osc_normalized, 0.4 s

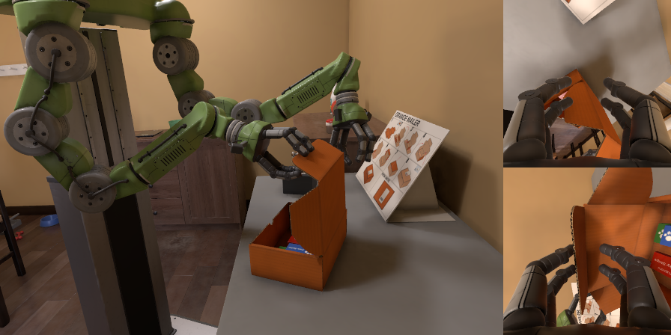R 536 -32 1057, 94 -5 -34, -34 3 -94, 34, tips 18 -24 149, 18 27 148, -18 27 149, -18 -25 149. L 623 184 1002, 16 -34 -93, 80 -50 32, 46, tips 19 31 147, 18 -31 147, -18 -31 147, -18 31 147. Base. Camera 722 -707 1255, -40 87 -29, 92 39 -7

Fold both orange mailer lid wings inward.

[0.002, 0.001, -0.005, 0.000, 0.000, 0.000, 0.62, -0.002, 0.012, -0.010, 0.000, -0.015, -0.005, 0.000, -0.019, -0.004, 0.000, 0.031, -0.011, 0.000, 0.000, 0.000, 0.000, 0.000, 0.000, 0.27, 0.000, 0.000, 0.000, 0.000, 0.000, 0.000, 0.000, 0.000, 0.000, 0.000, 0.000, 0.000, 0.000, 0.000, 0.000]
